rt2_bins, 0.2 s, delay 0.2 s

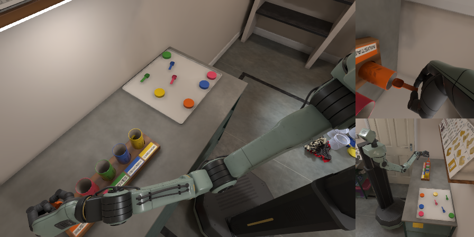R 142 847 197, 77 54 -36, -57 82 0, 2, tips 22 40 128, 24 69 131, 8 53 81, -13 50 72. Base. Camera -76 526 822, 52 -20 -83, -31 -95 4

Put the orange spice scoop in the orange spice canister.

0 128 128 112 128 128 128 255 128 128 128 128 128 128 128 128 128 128 128 128 128 128 128
